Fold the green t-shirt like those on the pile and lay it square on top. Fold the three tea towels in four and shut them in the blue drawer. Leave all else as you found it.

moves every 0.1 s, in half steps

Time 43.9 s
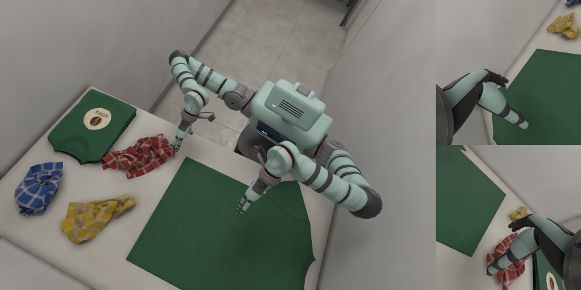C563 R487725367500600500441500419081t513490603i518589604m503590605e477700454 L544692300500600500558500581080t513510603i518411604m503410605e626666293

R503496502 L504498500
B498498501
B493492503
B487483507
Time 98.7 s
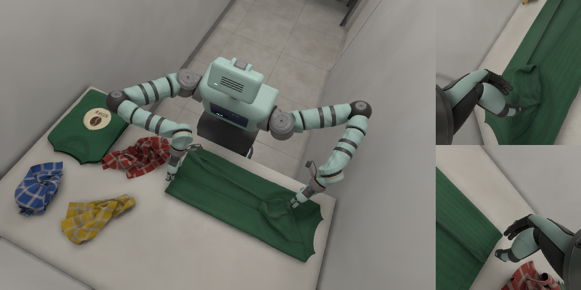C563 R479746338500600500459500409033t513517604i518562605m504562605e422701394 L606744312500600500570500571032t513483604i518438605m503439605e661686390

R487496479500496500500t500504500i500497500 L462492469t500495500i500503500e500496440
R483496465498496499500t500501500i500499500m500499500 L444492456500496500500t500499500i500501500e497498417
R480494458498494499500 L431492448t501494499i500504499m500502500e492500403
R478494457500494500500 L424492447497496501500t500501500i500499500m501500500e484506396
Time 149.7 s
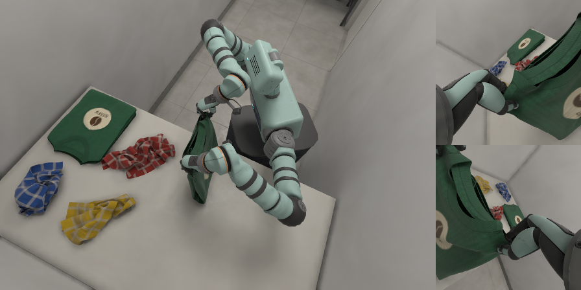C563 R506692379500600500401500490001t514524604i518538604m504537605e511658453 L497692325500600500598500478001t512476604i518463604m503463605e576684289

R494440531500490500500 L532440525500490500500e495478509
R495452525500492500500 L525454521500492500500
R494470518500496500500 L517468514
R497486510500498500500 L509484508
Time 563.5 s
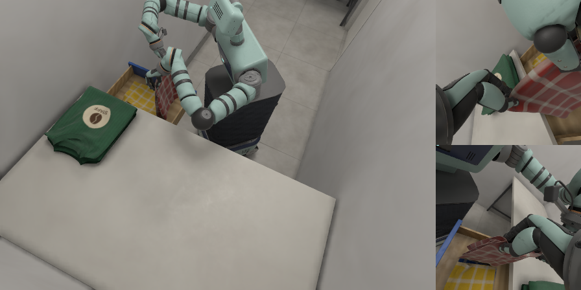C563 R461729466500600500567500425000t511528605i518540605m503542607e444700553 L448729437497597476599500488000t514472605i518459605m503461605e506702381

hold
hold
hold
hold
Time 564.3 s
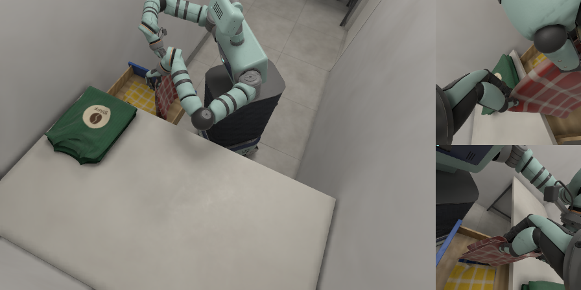C563 R461729466500600500567500425000t511528605i518540605m503542607e444700553 L448729437497597476599500488000t514472605i518459605m503461605e506702381

hold
R496508502 L496508500
R490520506 L489520503
R482530511e499516509 L483528506
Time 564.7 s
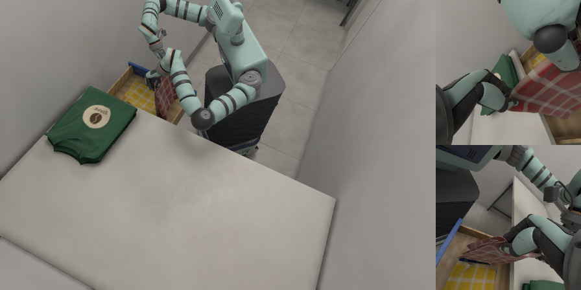C563 R460731467500600500567500425000t511528605i518540605m503542607e444702553 L446731438497597476599500488000t514472605i518459605m503461605e505703381

R476534514 L477534508
R473536515 L473534510
R470534515 L471532511
R468532516 L468530512
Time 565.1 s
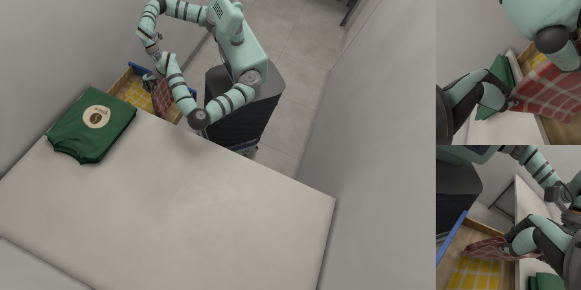C563 R454739469500600500567500425000t511528605i518540605m503542607e444706556 L440739441498597476599499488000t514472605i518459605m503461605e502709385

R467532518 L467530513
R467530518 L467530513
R467530518 L467528513
R467530518 L468526512
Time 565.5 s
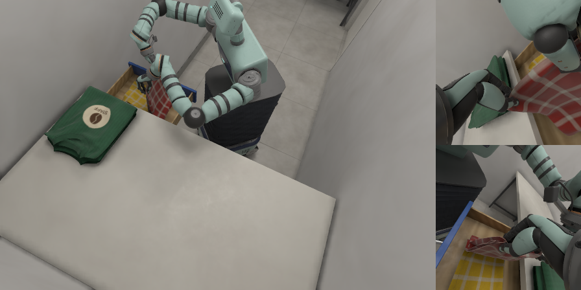C563 R446746473500600499567499425000t511528605i518540605m503542607e444710559 L433746444498597476599499488000t514472605i518459605m503461605e497714390

R468530516 L468528512
R468530516 L468530512
R468532516 L469532510
R469534517 L471532511
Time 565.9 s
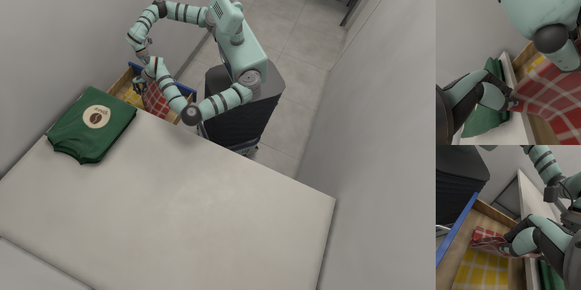C563 R439753476500600499567499425000t511528605i518540605m503542607e444714560 L426753447498597476599499488000t514472605i518459605m503461605e494719396

R470534515 L471532511
R470534515 L471532511
R471534514 L472532509
R471536514 L472532509
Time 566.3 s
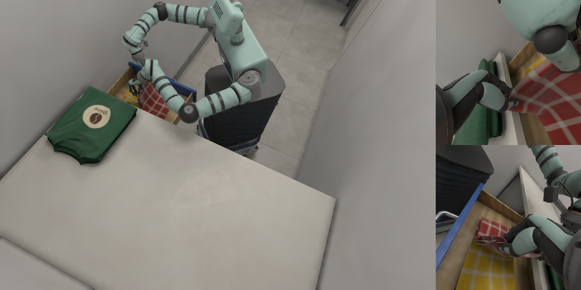C563 R432761479500600499567499425000t511528605i518540605m503542607e445719561 L419761451498597476599499488000t514472605i518459605m503461605e492724401

R470536515 L472534509
R470534515 L472534509
R470534515 L471532511
R470534515 L471532511
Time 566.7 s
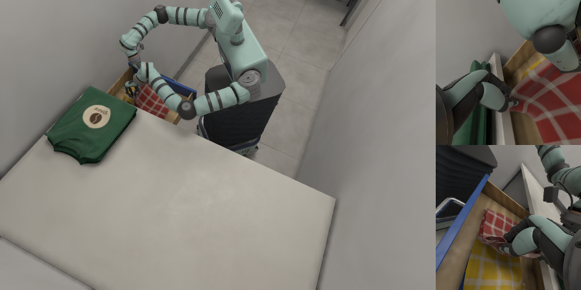C563 R426768482500600499567499425000t511528605i518540605m503542607e445723560 L412769454498597476599499488000t514472605i518459605m503461605e489727408

R470534515 L471532511
R470532515 L471530511
R470532515 L471530511
R470534515 L472532509
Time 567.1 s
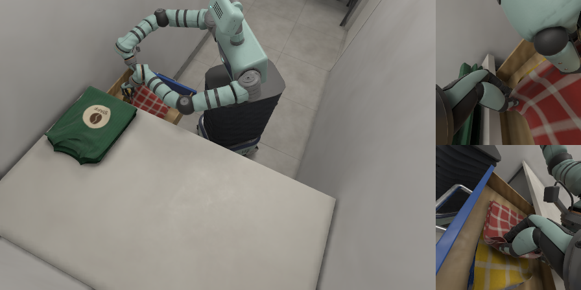C563 R419776485500600499567499425000t511528605i518540605m503542607e445727558 L405776457498597476599499488000t514472605i518459605m503461605e487730417

R470534515 L472532509
R472536516e499512478 L472532509
R475536516 L474532508
R482526511 L484524504
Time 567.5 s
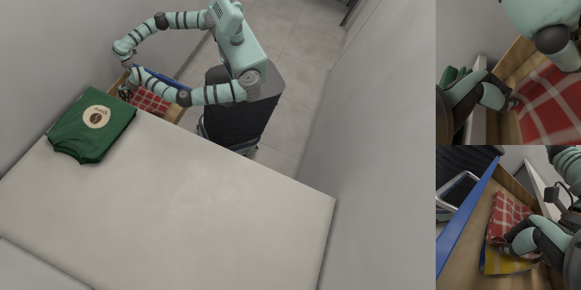C563 R412784488500600499567499425000t511528605i518540605m503542607e445730555 L399784460498597476599499488000t514472605i518459605m503461605e486732429

R489518507 L493514500
L499506497
R501502503 L502500497
hold
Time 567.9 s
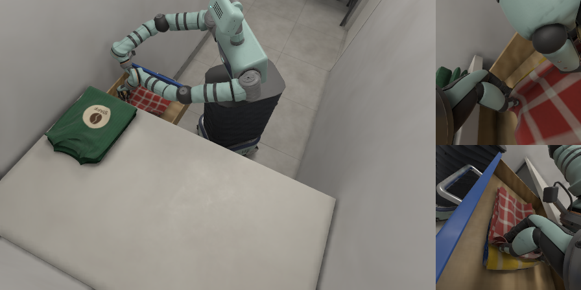C563 R411786489500600499567499425000t511528605i518540605m503542607e445731554 L397787461497597476599500488000t514472605i518459605m503461605e486732432

hold
hold
R500500504 L499496495
R496498507 L494496494
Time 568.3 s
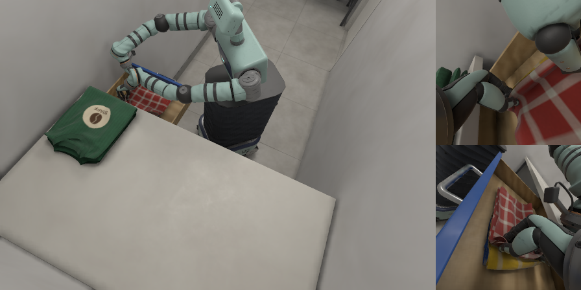C563 R410786489500600499567499425000t511528605i518540605m503542607e445731554 L396786461497597476599500488000t514472605i518459605m503461605e486732433

R491498511 L490496494
R490500513 L488496493
R493502512 L492496493
R496502511m503482489 L498498492
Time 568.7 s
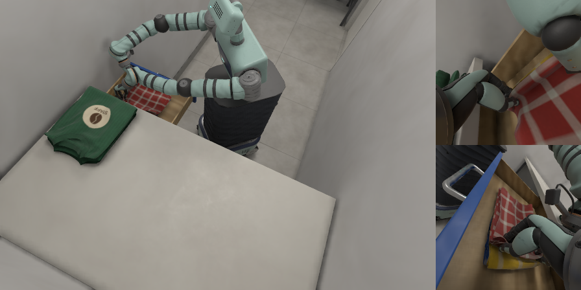C563 R408786491500600499567499426000t511528605i518540605m503543607e445731553 L393787462498597477599500488000t515472605i518459605m503461605e486730441

hold
R501500505 L503496488
Rm503482489
hold
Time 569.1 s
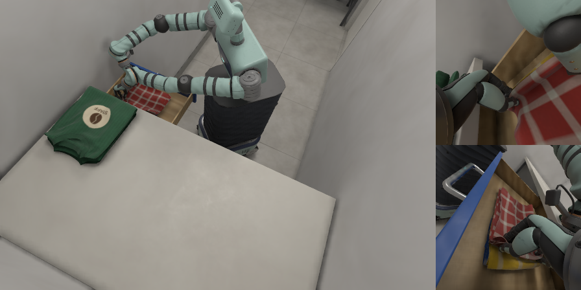C563 R408786491500600499567499425000t511528605i518540605m502543607e445731552 L393787462498597477599500488000t515472605i518459605m503461605e486729446

Rt507539478 L507496488t503462479i496525484
Rt505529487i498485492m502490493 L509496489498500503500t502471487i497516491m501504496
R501500505t503508496i500504499m501505497 L508496491499498506500t499492497i499497499m500489500
R501500505503502502500t502492500i500518501m500515498 L508496491500498507500t498508500i500484501m500483501
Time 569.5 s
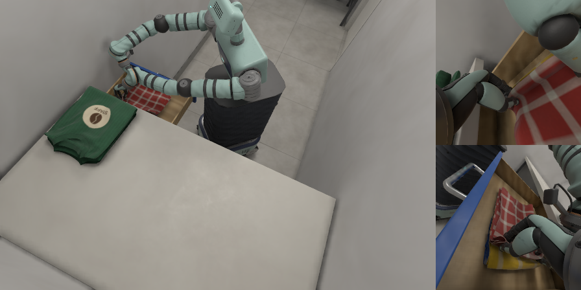C563 R407786491500600499567500425002t511531604i518543605m505547606e445731552 L393787462495597476599502489002t515470604i518456605m504455605e486730441

R501498505505502503500t502488500i500519501m498515499 L507496492500500507500t497511500i500481501m500486500
R501496503507500504500t502486501i500518500m498513499 L505496496499500509500t497513500i499482499m500486500
R500496500506500506500t501493501i500507500m499505500 L502494501501500510500t499506500i499492499m500493500
R497494501508500507500t500498500 L502490501502500513500i500498499e498498487
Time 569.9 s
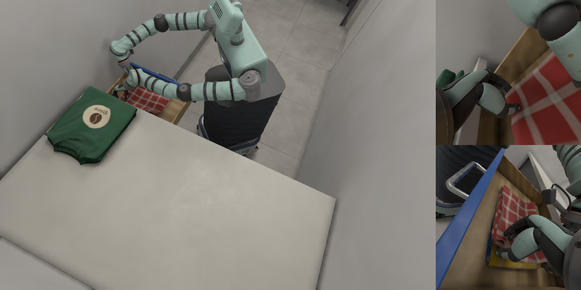C563 R407787492496600504566505425030t513518605i518561605m503561605e445730553 L392786461488597477599509489029t512482604i517439605m503440605e486732436

R494490503508500507500t500501500i500498500 L499488502502500513500e500498488
R491484504508500507500 L495486504502500513500
R491482504506500506500i500499500 L494482506502502513500i500501501
R491474504504500505500 L494474506502502513500
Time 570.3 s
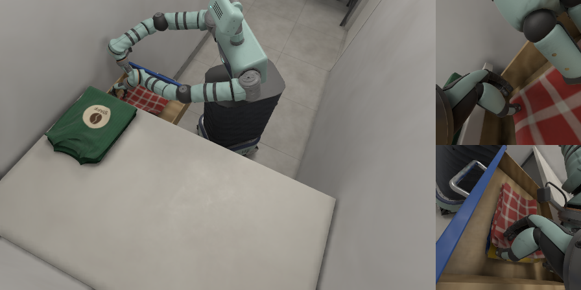C563 R404784493492599509566512426028t513519604i518559605m503560605e444728552 L390784462479595478598519488029t513482604i518440605m503440605e486731433

R495468504504500505500 L496468502501500510500
R500460504 L501458503
R504450505 L508450502
R512440503498500496500 L515442502
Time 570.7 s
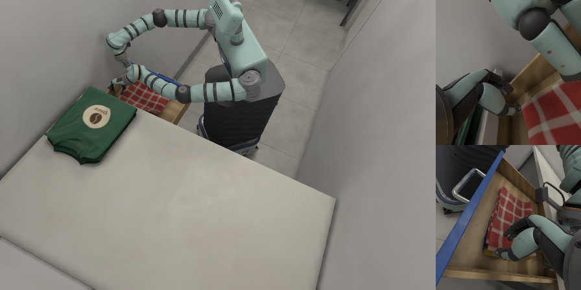C563 R403774494491599510566513426028t513519604i518559605m503560605e444723553 L389775463476595478597522489028t513482604i518440606m503440605e485729430

R522432499494500494500 L523432500499500497500
R530426496494500494500 L531426495500500493500e497464468
R535426495494500494500 L536424493501500491500e497460468
R535428495492500493500 L536428493499500490500
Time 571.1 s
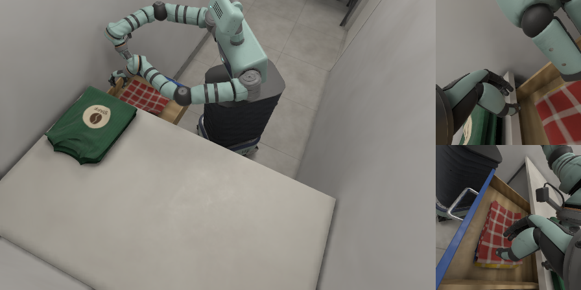C563 R410759493495600505566507425028t513519604i518559605m503560605e444717558 L396759463480596478598518489028t513482604i518440606m503440605e485721422

R532438493493500492500 L533438491499500490500
R519464495 L519462495
R508486498 L508486498
hold
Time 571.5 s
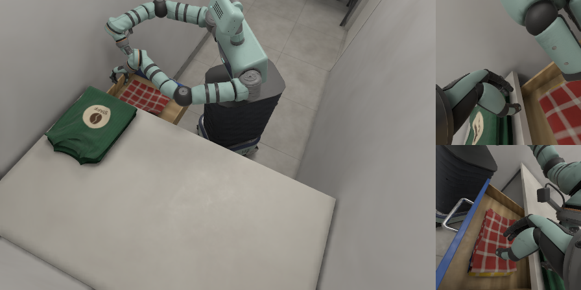C563 R413753492498600503566504425028t513519604i518559605m503560605e444713561 L399753462484596478598514488028t513482604i518440606m503440605e485717419

hold
hold
hold
R504496498 L502496497
R505496496
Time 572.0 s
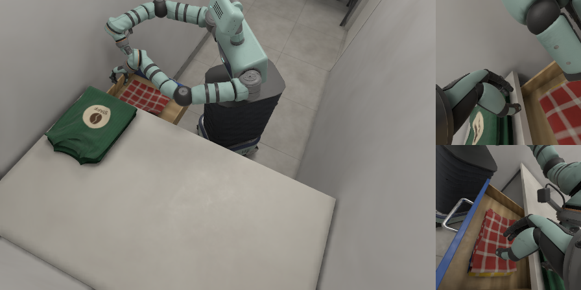C563 R413753492498600503566503425028t513519604i518559605m503560605e444713560 L399753461484596478598514489028t513482604i518440606m503440605e485717419

L502498497
hold
hold
hold
L522502494498500499500
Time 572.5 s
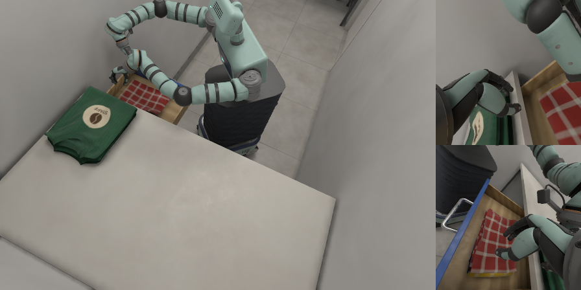C563 R413753492498600503566503425028t513519604i518559605m503560605e444713560 L398753461484596478598514489028t513482604i518440606m503440605e485717419

L541510489
L555518485497502498500
L564524481494502499500
L568528482494502499500
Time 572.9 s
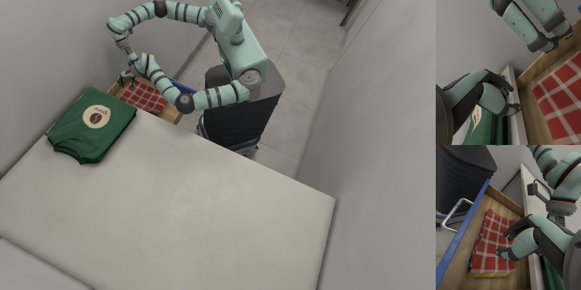C563 R413753492498600503566503425028t513519604i518559605m503560605e444713560 L409757458484595475598513487028t513482604i518440606m503440605e488721409

L567532483495502497500e520516458
L565536484495502497500e518514464
L564538486493502496500
L563540488491502495500
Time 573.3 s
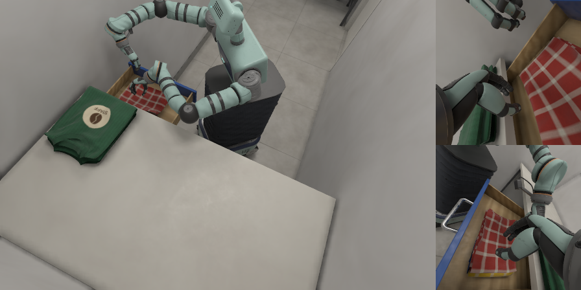C563 R413753492498600503566503425028t513519604i518559605m503560605e444713560 L423765455485594471598511485028t513482604i518440606m503440605e492724400

L562542489491502495500
L558546492490502497500
L554550490489502496500
L545554487491500495500
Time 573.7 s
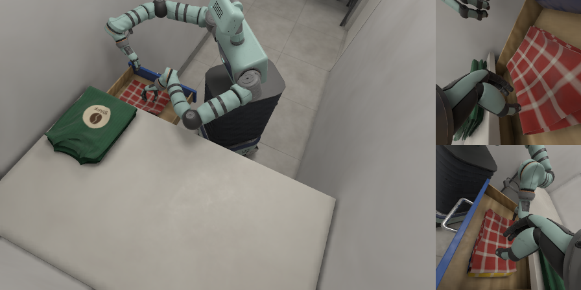C563 R413753492498600503566503425028t513519604i518559605m503560605e444713560 L435776452486592464598508482028t513482604i518440606m503440605e496730396

L534556485493500496500
L521544484
L508528486
L502512492
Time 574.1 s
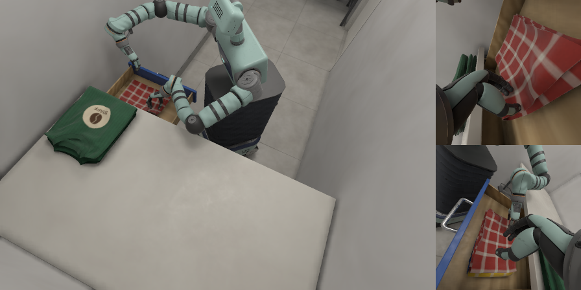C563 R413753492498600503566503425028t513519604i518559605m503560605e444713560 L440786449488591461598505482028t513482604i518440606m503440605e499736394

L502502497
hold
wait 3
L502496501
L500496500
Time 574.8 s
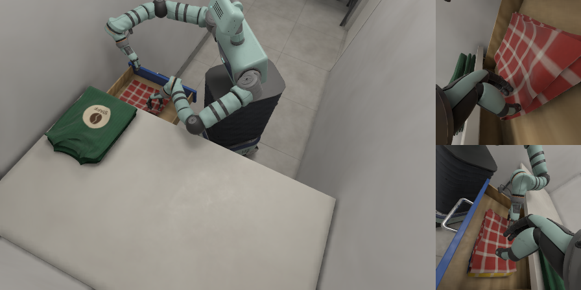C563 R413753492498600503566503425028t513519604i518559605m503560605e444713560 L440787449488591461598505482028t513482604i518440606m503440605e499736394

L500496500
hold
hold
L501496494e498492496
L501498487
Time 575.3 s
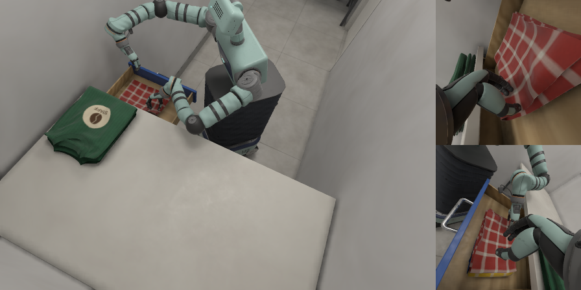C563 R413753492498600503566503425028t513519604i518559605m503560605e444713560 L439787448488591461598505482028t513482604i518440606m503440605e499735394

L499498478
L498498476
L496498475
L496498475
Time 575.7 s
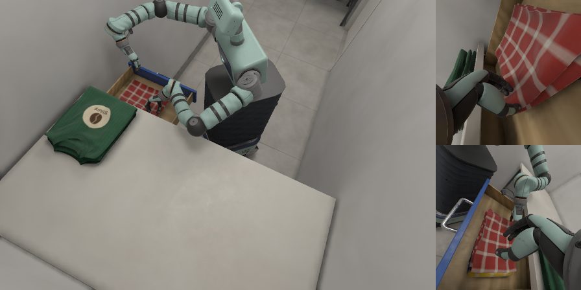C563 R413753492498600503566503425028t513519604i518559605m503560605e444713560 L438787443488591461598505482028t513482604i518440606m503440605e501734390

L496500475497500501500
L496502475
L496502475497500501500
L495500476497500501500
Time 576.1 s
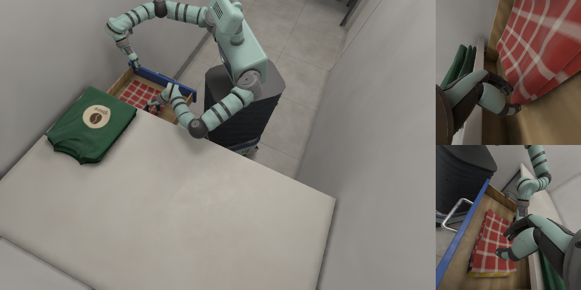C563 R413753492498600503566503425028t513519604i518559605m503560605e444713560 L437788438488591460598505482028t513482604i518440606m503440605e503734388

L497496482497500501500
L498488487497500501500
L501480494
L503474499
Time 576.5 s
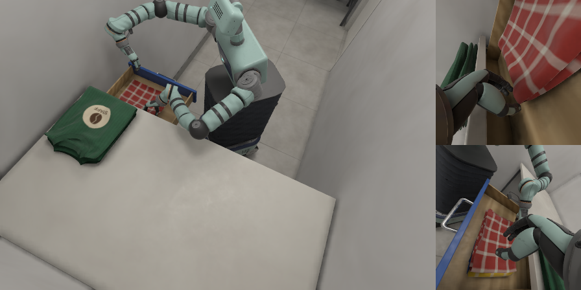C563 R413753492498600503566503425028t513519604i518559605m503560605e444713560 L436786435487590458598505482028t513482604i518440606m503440605e504732386

L504470505
L505470507502500501500
L505472507503500499500
L508474507e496482500
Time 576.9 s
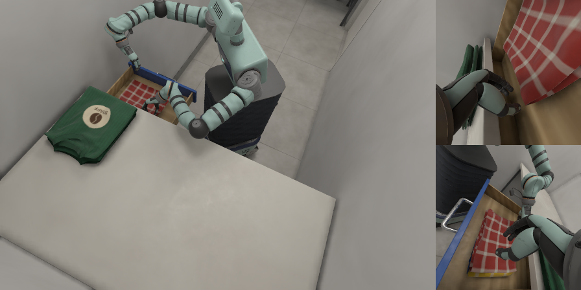C563 R413753492498600503566503425028t513519604i518559605m503560605e444713560 L436781436488590459598505482028t513482604i518440606m503440605e503730386

L508474509503500499500
L510474510
L508480509
L506486506502500501500
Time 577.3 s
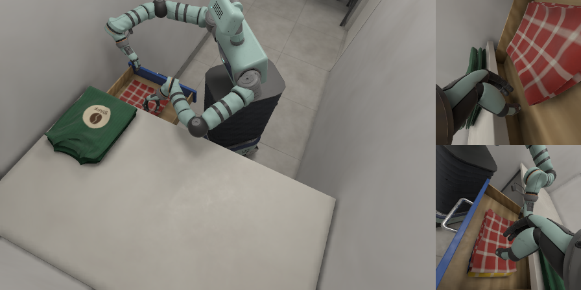C563 R413753492498600503566503425028t513519604i518559605m503560605e444713560 L438776438488591460598505482028t513482604i518440606m503440605e502727386

hold
hold
hold
R519498515497506498500t500505500i500494500m500495500e507498527 L507480504503498499500
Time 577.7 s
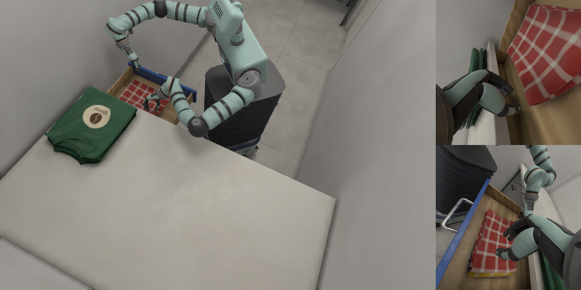C563 R413753492498600502566503425028t513519604i518559605m503560605e444713560 L438775438488591461598505482028t513482604i518440606m503440605e502726386

R536500530493514496500 L512462507506496501500
R549500542490520494500i500494500m500495500 L518446506511496502500
R557504549488524493500t500504500i500494500m500495500 L521438500512494503500
R562508552487526490500t499504500i500494500m500495500 L521434496512492503500
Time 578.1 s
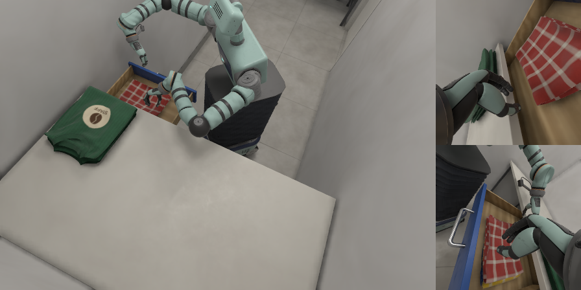C563 R424754501502600494553494415015t513525605i518551606m503553605e451713578 L442763439488594468599508486028t513482604i518440606m503440605e503721383

R562512552487526490500t499504500i500494500m500495500 L522436490513492501500
R559520550487524490500t500504500i500494500m500494500 L521440480512492503500
R557526549486522492500t500505500i500494500m500494500 L519442472511492504500
R556532546485520494500t500505500i500494500m500494500 L516446461510492503500
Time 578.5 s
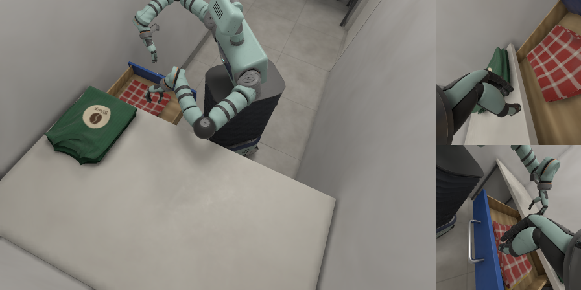C563 R437759512505598483536483408003t513530605i518545606m503546606e464712597 L446751434487596476599511493028t513482604i518440606m503440605e508714377

R556538544485520494500t500505500m500494500 L515448451510490503500
R551546536485520494500t500505500e550480541 L515450442511490504500
R547550527487520495500t500505500e537484528 L515452437511490504500
R540552519489518496500t501510497i499493498m501496498e527496518 L514458432513488505500
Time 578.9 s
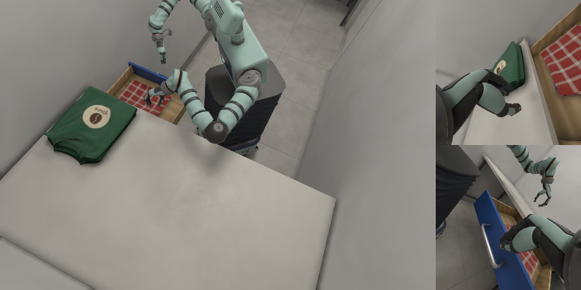C563 R448770519506596472521471406000t513534605i518543606m503542606e476707606 L448740422486598484599515502028t513482604i518440606m503440605e520708369

R535554511489516496500t502520491i498486494m501493496e519518515 L511466428512488507500
R531554506488514497500t501511495i499492497m500497498e517538514 L507470423510490506500
R526554503489512498500t501504498i499496498m500499499e517552514 L508474422510490506500
R521558496494510499500t501501500i499498499m500501500e511566509 L510480423512490507500
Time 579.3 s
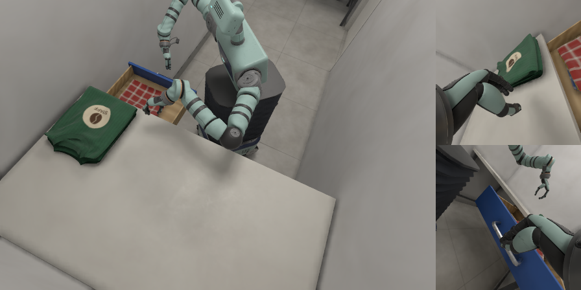C563 R453783520504593464510463408000t512536604i518542605m503540605e481713610 L450735405482598492598519511028t513482604i518440606m503440605e534706363

R514558487497506501500t501502499m501500500e506576501 L511484425510490506500
R508544486e504564498 L507488440507492504500
R502526489500500500500m500499500 L504492461505494503500
R501512494 L504496481
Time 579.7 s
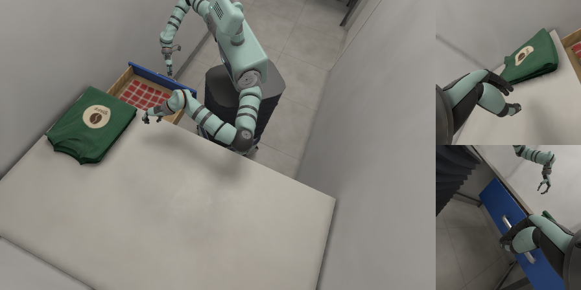C563 R454792517504593463509462408000t512535604i518542605m504541605e482726610 L451733394480598496596521518028t513482604i518440606m503440605e545705360

hold
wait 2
L502498501
Rt500503499
R499498502i500498499 L502500501
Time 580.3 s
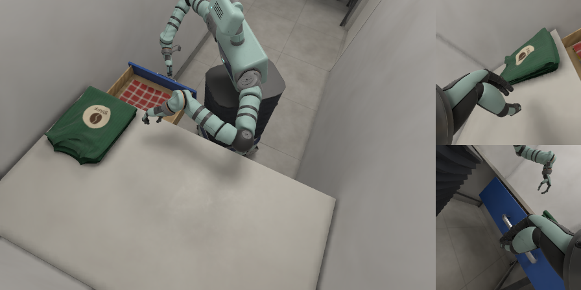C563 R454792517504593463509463408000t512535604i518542605m504541605e481727610 L451733394480598496596521518028t513482604i518440606m503440605e545704360

hold
hold
R502496501
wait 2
R499496495
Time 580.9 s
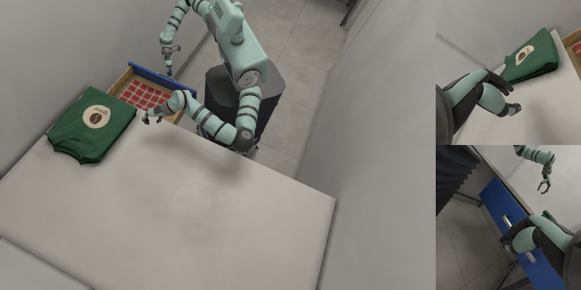C563 R454792517504593463509463408000t512535604i519542605m504541605e481727610 L451734394480598496596521518028t513482604i518440606m503440605e545705360

R496496486
R494498483
R494498483
R494496483
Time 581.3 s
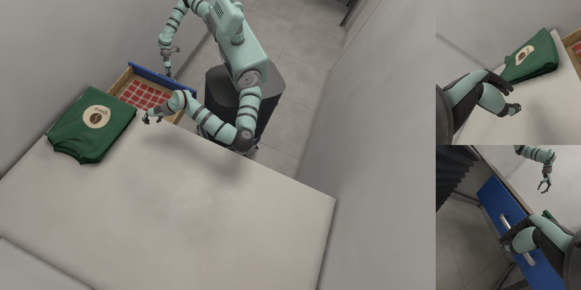C563 R453792514504593463509462408000t513534604i519542605m504537603e479728608 L451733394479598496596521518028t513482604i518440606m503440605e545705360

R491498479
R486498471
R482498464i499497499m499506502
R480498458
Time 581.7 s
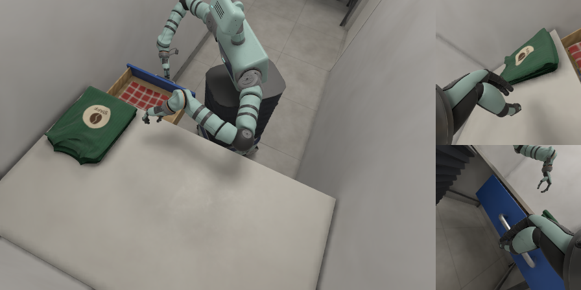C563 R451792508503593462509462408000t513534604i518542605m504534602e476731605 L451733394480598496596521518028t513482604i518440606m503440605e545705360

R479498456t500504499
R479498456
R478498455m499507503
R477498452t500504498
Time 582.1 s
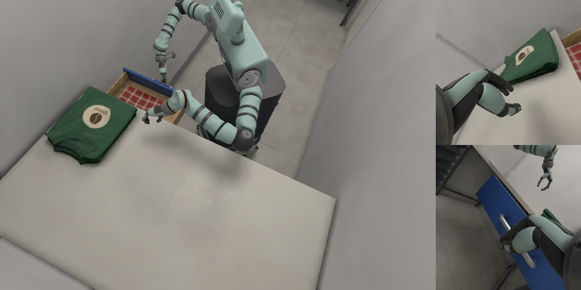C563 R447792500503593462510462408000t513534604i518542605m504534601e470734599 L451733394479598496596521518028t513482604i518440606m503440605e545705360

R477498452
R477498452
R477498452e467508458
R477498452t500503499
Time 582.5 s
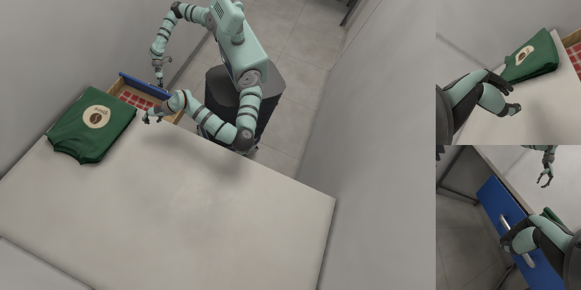C563 R442792491503593462509462408000t513534604i518542605m504534601e464737592 L451733394479598496596521518028t513482604i518440606m503440605e545705360

R477498452
R477498452
R477498452
R477498452
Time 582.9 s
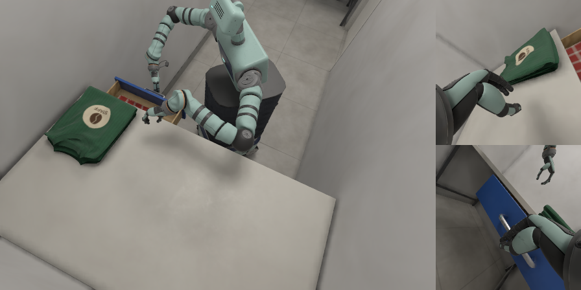C563 R438792482504593462510462408000t513533604i518542605m504534601e459739584 L451733394479598496596521518028t513482604i518440606m503440605e545705360

R477498452
R477498452
R479498453m498508504
R480498451
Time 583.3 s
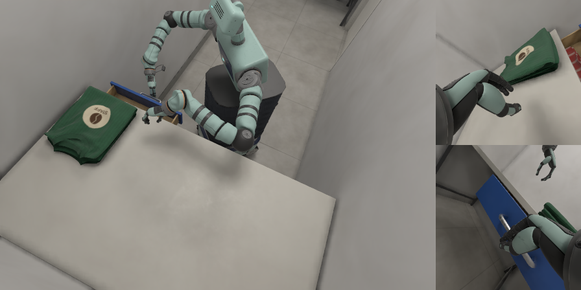C563 R434792472504593462509462408000t513533604i518542605m504533601e455741576 L451733394479598496596521518028t513482604i518440606m503440605e545705360

R477498452
R478498455
R479498456e483502453
R480500458e485500454
